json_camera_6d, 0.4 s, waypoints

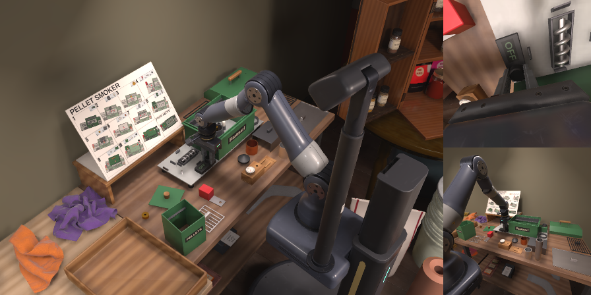R -56 48 1771, 1 75 67, -79 -40 47, 29. Base. Camera 1278, -1 -75 -66
{"arm": {"position": [-0.056, 0.048, 1.771], "rotation": [-0.614, 0.531, -0.583, -0.789, -0.402, 0.465], "gripper": 0.029}, "base": [0.000, 0.000, 0.000]}

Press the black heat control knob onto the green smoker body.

{"arm": {"position": [-0.055, 0.053, 1.774], "rotation": [-0.615, 0.532, -0.582, -0.789, -0.402, 0.465], "gripper": 0.000}, "base": [0.000, 0.000, 0.000]}
